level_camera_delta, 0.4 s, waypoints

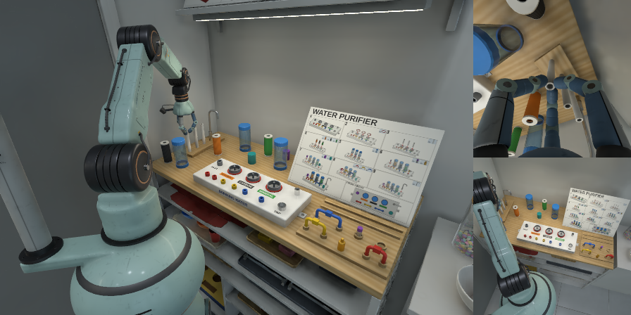R -260 469 1138, 0 100 1, 20 -1 98, 9, tips 0 -16 144, 9 6 142, -9 6 142. Base. Camera 591, -3 48 88, 100 5 0

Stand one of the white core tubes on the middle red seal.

R500503500501499499520t500495503i510505505m490505505 B500500500
